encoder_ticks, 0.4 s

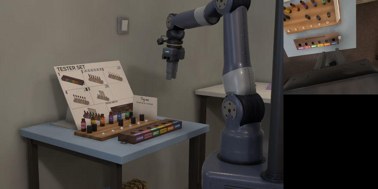R joints 40 16 81 3 78 -29, 387 -261 1032, 9 -2 -100, -20 -98 0, 34. Torso joints 410. Base. Camera -87 1387 1240, 34 -93 -16, -94 -35 0
2503,2225,2971,2078,2941,1720,34,410,0,0,2048

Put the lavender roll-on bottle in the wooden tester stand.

2400,2358,2809,2072,2961,1846,34,410,0,0,2048
